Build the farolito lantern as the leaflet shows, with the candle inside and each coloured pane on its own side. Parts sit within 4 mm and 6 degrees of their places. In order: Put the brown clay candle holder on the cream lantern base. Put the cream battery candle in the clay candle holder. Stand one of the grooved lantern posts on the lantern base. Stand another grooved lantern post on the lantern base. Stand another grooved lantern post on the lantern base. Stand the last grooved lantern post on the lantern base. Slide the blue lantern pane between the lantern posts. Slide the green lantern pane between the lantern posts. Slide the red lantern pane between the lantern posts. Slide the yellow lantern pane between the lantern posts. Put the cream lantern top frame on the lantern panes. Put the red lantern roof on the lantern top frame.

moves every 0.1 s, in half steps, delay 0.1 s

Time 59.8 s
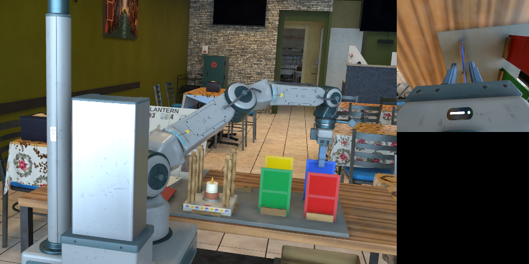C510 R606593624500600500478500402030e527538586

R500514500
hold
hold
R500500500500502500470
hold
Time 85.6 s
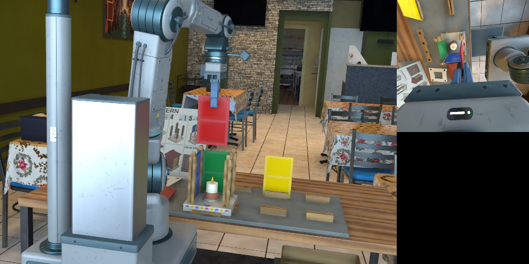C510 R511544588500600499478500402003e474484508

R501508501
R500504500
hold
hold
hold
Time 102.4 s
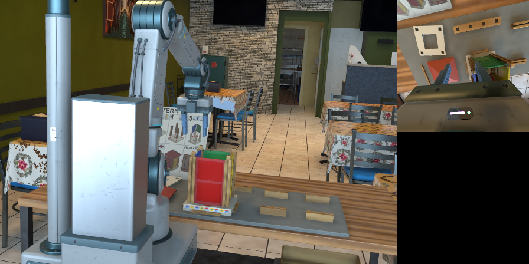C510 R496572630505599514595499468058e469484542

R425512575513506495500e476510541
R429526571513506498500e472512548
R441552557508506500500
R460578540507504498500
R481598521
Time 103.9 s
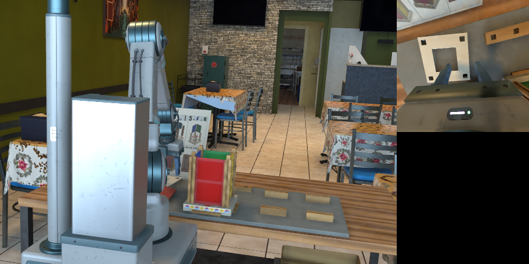C510 R476612650510597524593500463058e460495573

hold
R500518500
R500536500
R500544500
R500542500
R501534499
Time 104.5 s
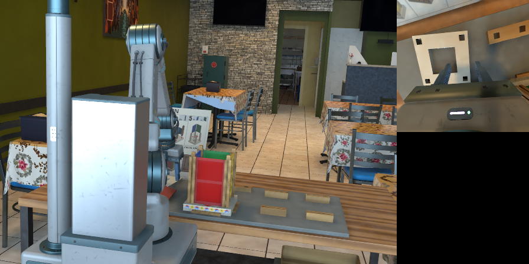C510 R476618650510597524593500463058e460498576

R500526500
R500514500
hold
hold
R500498500500500500470
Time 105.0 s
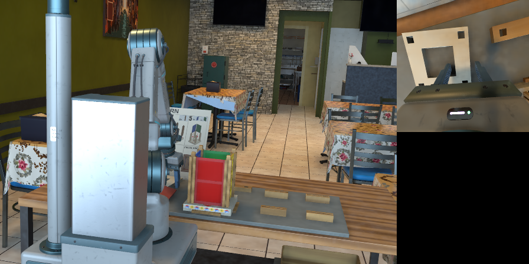C510 R476624650510597524593500463058e460500580

hold
hold
hold
R501496501
R501478501500500500493
R500452500
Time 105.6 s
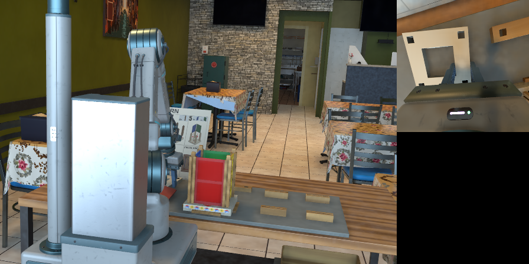C510 R477624650510597524593500463035e460500580

R499422499501498501500
R499400499501496501500
R500388500500496500500
R500386500500496500500
R500386500500496500500
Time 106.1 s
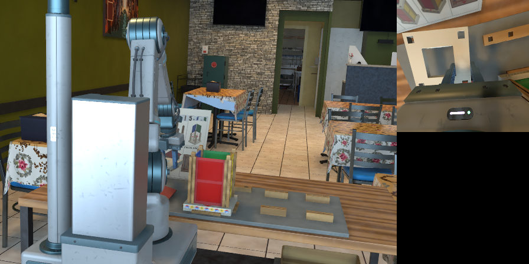C510 R476603650509597525594500465035e461492567

R504388496500496500500
R516396482500496500500
R531410466500494500500
R555438444
R568464427500496500500
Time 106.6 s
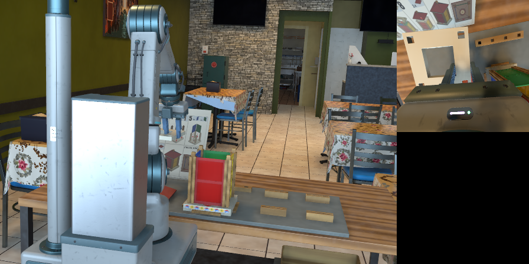C510 R480576646508596525595500469035e464486551

R575484419500496500500
R576492418500496500500
R576498418499496501500
R578498416499496501500
R578496416499496499500
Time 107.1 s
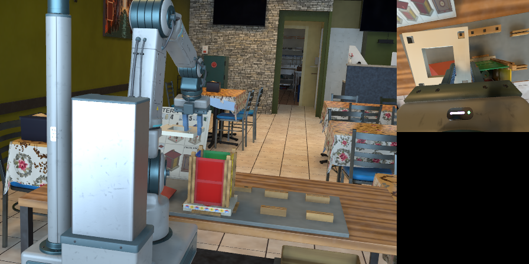C510 R498571626507596525596500473035e469482533

R578496416
R576496418500496500500
R575498419500496500500
R565500430
R552506441499498499500
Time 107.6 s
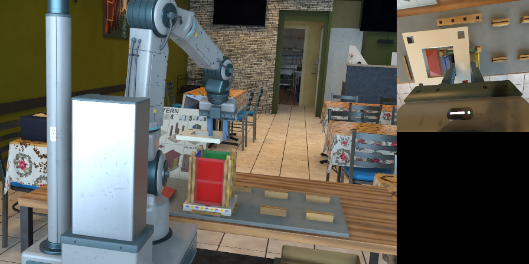C510 R518570604506596526597500477035e470482520

R533518465
R516530482500498500500
R505526494
R501512499
R500504500
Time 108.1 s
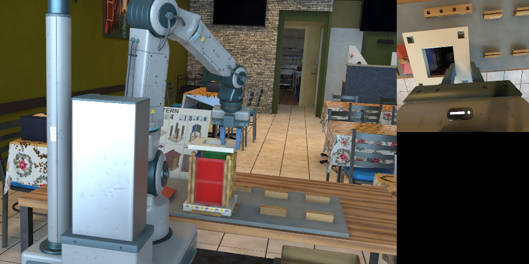C510 R526575595506597525598500478035e470482520

hold
hold
hold
hold
R500502500
R500508500
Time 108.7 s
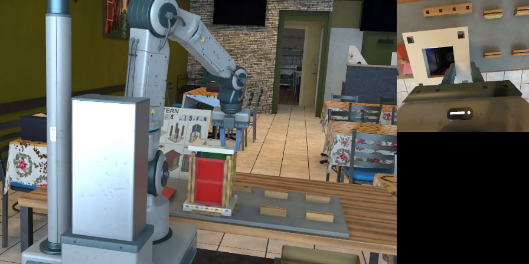C510 R526576595506597525598500478035e470482520

R500510500
R499510501
R500510500
R500512500
R500512500
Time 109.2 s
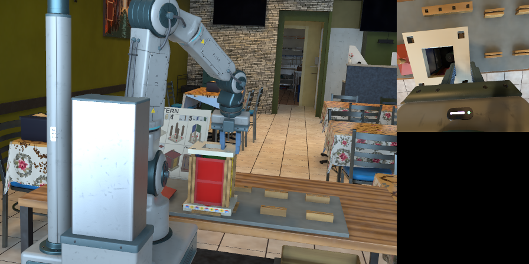C510 R526579595506597525598500478035e471482521

R500512500
R499512499
R500508500
hold
hold
R500502500500500500515
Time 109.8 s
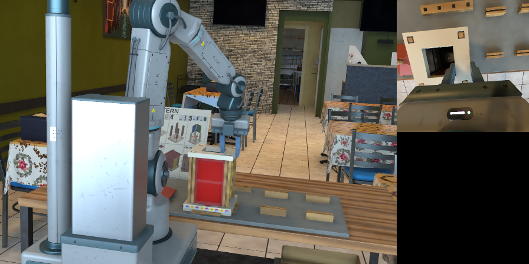C510 R526581596506597526598500478035e471482523

R500498500
R497480500
R494460500
R479452505
R458458513
R430476522
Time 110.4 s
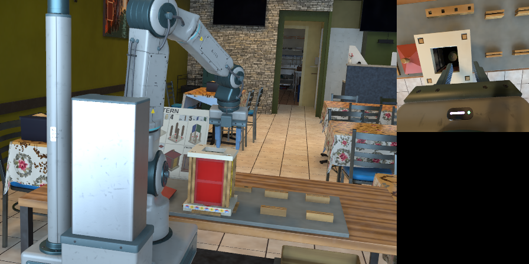C510 R523574596506596526598500478050e470482518

R408494526
R398504528499498501500
R398504531
R398504531
R396506529
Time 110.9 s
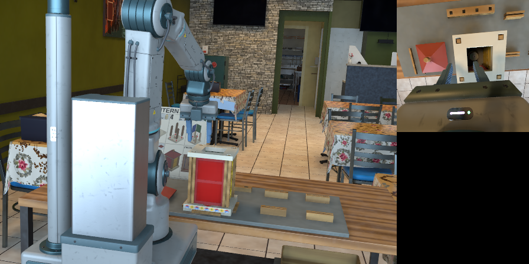C510 R499572604506597525598500479050e468483512

R396506529
R396506529
R399512529501498501500
R403524528
R419548523
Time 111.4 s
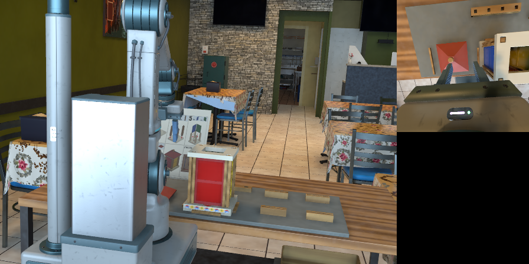C510 R472575611506597525598499479050e466482515

R440570518
R466584510
R486584503
R497570500
R500552500
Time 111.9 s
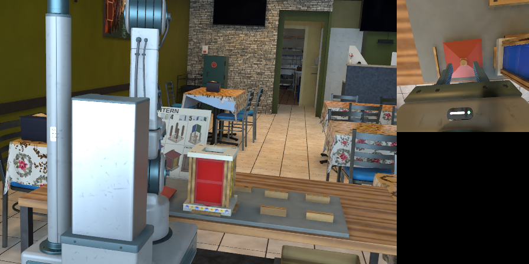C510 R461593614506597525598500480050e465482530

R500530500
R501514499
hold
hold
hold
R501518501
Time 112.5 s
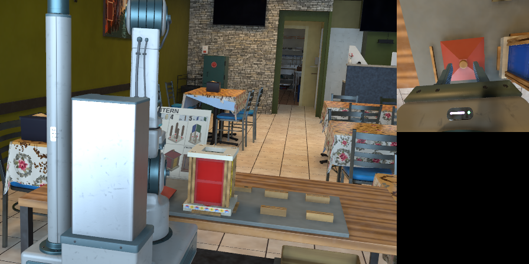C510 R461599614505597526598500480050e465483535

R503534503500498500500
R503544503
R501540499
R500532497
R500524500
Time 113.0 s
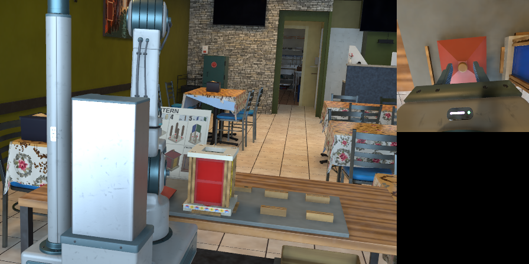C510 R462607615505597525598500481050e464484542

R500514500
hold
hold
R500500500500500500466
hold
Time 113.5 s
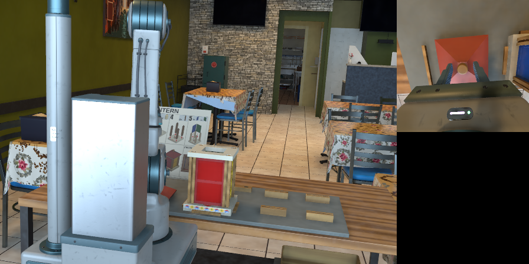C510 R462610615505597526598500480050e464484546

hold
hold
R501496499
R501480499500500500492
R500458500
R499428501
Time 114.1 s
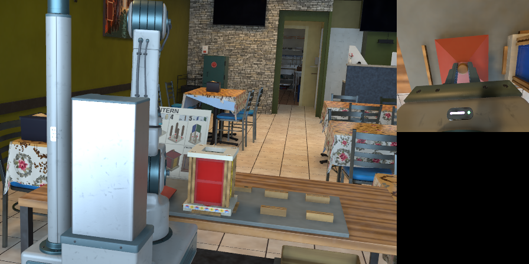C510 R462609614505597525598500481023e464484544

R500406500
R500394500
R500392500
R501394501
R503394500500502500500
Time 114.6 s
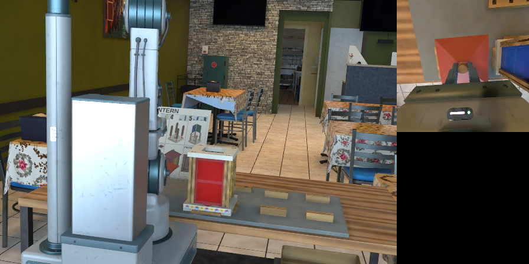C510 R462586614505597526598500480023e465482526

R513396498e511502453
R530404495e511504459
R556424489
R579446483
R595470479
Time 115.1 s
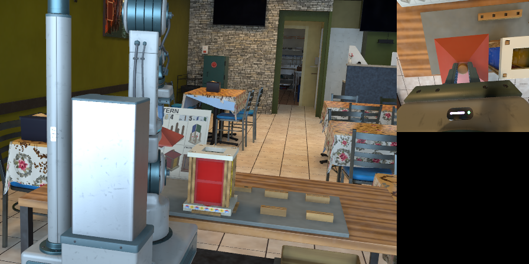C510 R468561613505597525598500480023e467483513

R602486478
R605494478
R604494476
R602494478
R598494479
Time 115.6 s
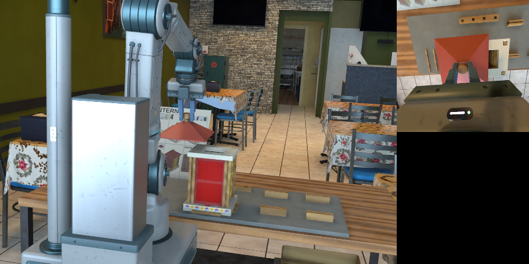C510 R494557607505597525598501480023e468483509

R584498483499502499500
R566504485
R542518490
R521528495
R506524500
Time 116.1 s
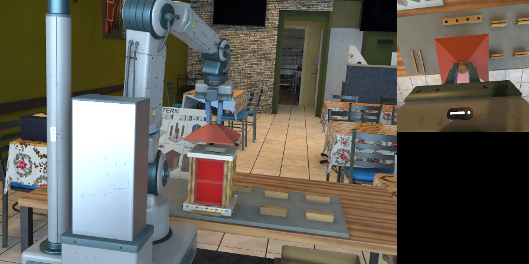C510 R513558603505597525598500479023e469483513

R500512500
hold
hold
R500500500
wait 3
R499502499
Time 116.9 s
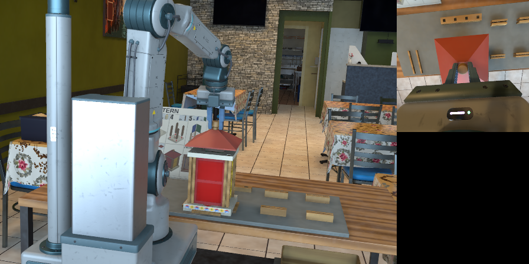C510 R514561603505597525598500479023e469483514

R499506499
R499510499497500500500
R500510500496500502500
R500510500
R500510500
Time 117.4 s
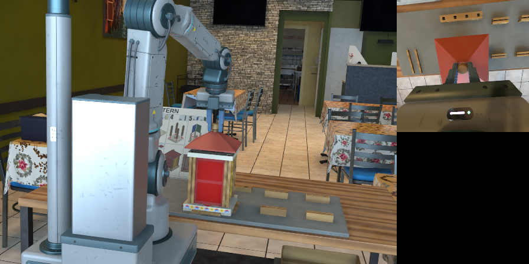C510 R514563603505597523598500479023e469482515

R499512499
R500512500
R500510500
R500508500
R500504500
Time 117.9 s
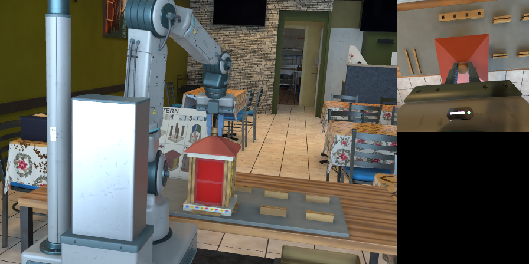C510 R513566603505597523598500479023e469482516

hold
hold
R500500500
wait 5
R500500500500500500517
hold
hold
hold
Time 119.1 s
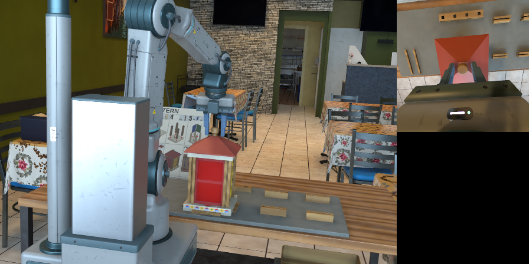C510 R513567603505597523598500479040e469482517

R500494500
R500476500
R500456497
R498436490
R495430476500500500540
R493434458
